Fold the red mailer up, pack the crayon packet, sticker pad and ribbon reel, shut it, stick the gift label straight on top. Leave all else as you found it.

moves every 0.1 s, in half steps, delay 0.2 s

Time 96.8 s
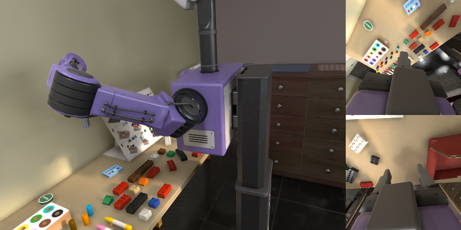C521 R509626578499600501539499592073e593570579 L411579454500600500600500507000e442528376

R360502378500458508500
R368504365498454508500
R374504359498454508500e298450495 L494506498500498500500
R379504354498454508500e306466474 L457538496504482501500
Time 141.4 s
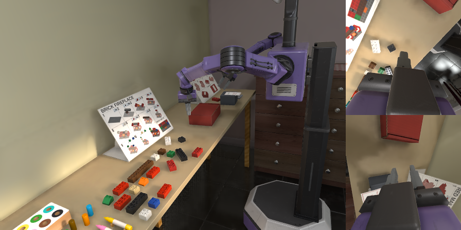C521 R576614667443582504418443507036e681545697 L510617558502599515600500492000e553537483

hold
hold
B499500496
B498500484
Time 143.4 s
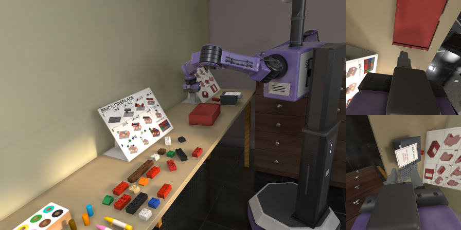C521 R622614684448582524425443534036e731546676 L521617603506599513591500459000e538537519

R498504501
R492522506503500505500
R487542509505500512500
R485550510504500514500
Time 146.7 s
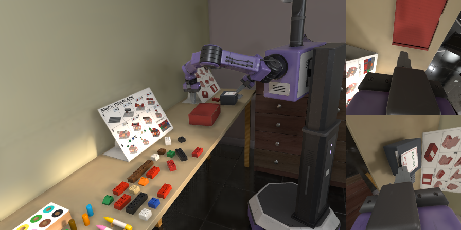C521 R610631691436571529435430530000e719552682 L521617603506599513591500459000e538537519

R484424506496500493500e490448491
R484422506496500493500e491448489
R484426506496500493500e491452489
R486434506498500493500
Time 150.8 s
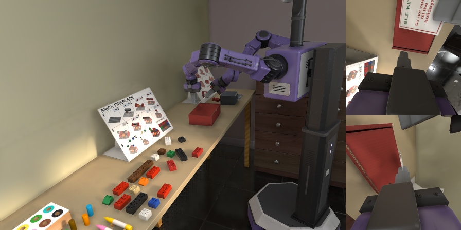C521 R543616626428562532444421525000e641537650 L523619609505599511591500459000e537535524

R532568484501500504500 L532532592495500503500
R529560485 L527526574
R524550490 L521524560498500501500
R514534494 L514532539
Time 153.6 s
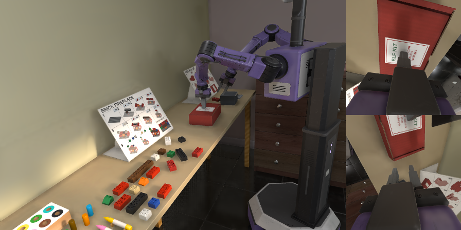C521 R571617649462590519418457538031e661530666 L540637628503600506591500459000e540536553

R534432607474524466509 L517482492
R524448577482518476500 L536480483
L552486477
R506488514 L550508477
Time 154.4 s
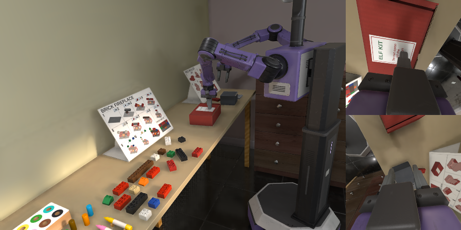C521 R579604670487599505418486555050e668530671 L549637624503600506591500459000e541533552

L485430486
L462410466502498499500
L443412444502498499514e493480400
L424428429505496497500
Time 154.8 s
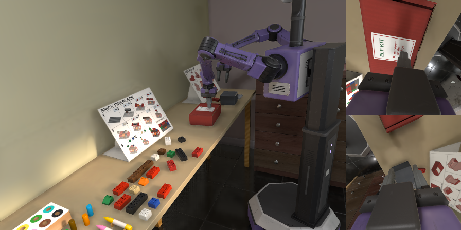C521 R579605671487599506418486556050e667530670 L547632623503600506591500459000e541532550

L414440420505496497514
L409446418505496497500
L409448416503498497525e500526390
L409446416503498497500
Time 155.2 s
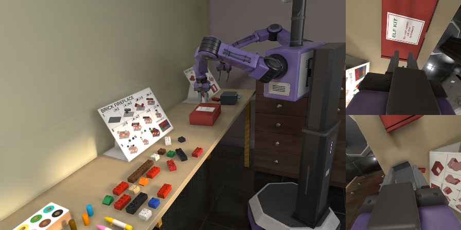C521 R579604670487599506418486556050e667530670 L536620612504599510592500461026e539529533

L413450419503498497500
L436466440
L464482467
hold
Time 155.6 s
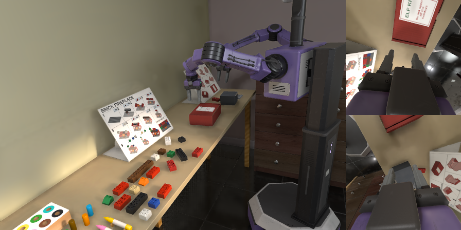C521 R579604671487599506418486556050e667530670 L521611599506599512593500462051e540534516

hold
hold
hold
hold
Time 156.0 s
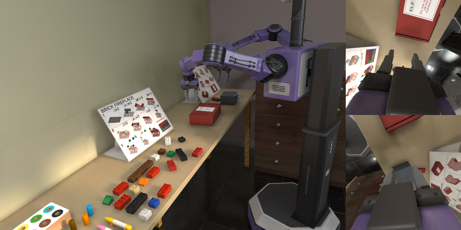C521 R579605671487599506418486556050e667530670 L518610597506599512593499462051e540535512

L498500499
L498500499
hold
L499500498
hold
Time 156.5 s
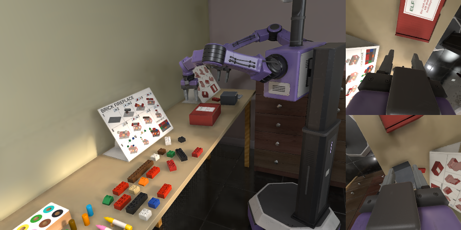C521 R579604671487599506418486556050e667530670 L518610596506599512593499462051e540535512

hold
hold
hold
hold
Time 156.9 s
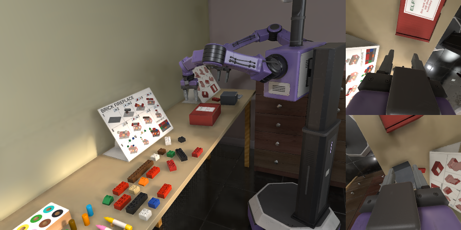C521 R579604670487599506418486556050e667530670 L518610596506599512593499462051e540535512

hold
hold
hold
hold
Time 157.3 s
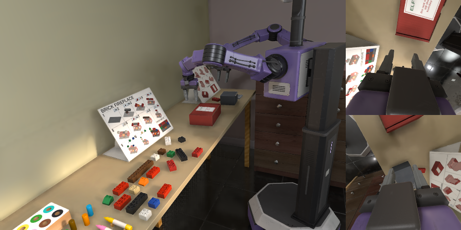C521 R579604671487599506418486556050e667530670 L518610596506599512593499462051e540535512

hold
hold
hold
hold
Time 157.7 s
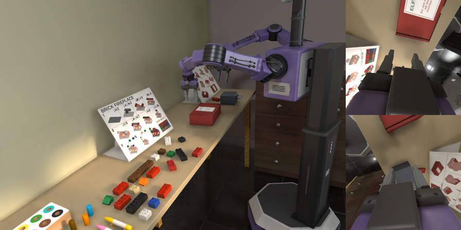C521 R579604671487599506418486556050e667530670 L518610596506599512593499462051e540535512

done
